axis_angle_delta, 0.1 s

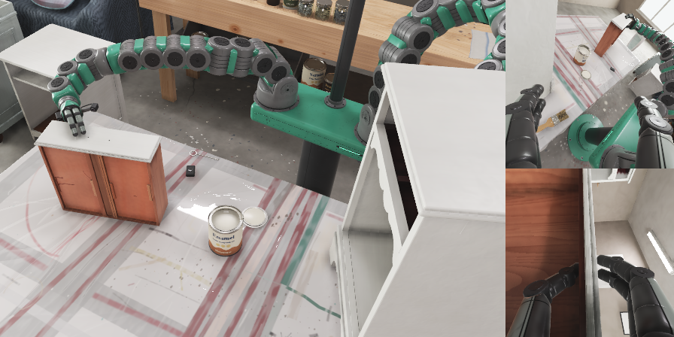R 762 -528 300, 56 83 0, 0 0 100, 18, tips 0 -18 144, 12 18 146, -12 18 146. L 360 300 425, 41 -67 -62, -61 -71 36, 126, tips 0 75 145, 12 -74 147, -12 -74 147. Camera 1420 361 1192, -64 -31 -71, -48 88 5

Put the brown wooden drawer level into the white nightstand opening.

right position: 0.0 0.0 0.0; rotation: 0.20 0.04 -0.98 0.1; gripper: 0.0; thumb: 0.0 1.8 -0.7; index: 0.0 -1.4 -0.4; middle: 0.0 -1.4 -0.4
left position: 0.0 0.0 0.0
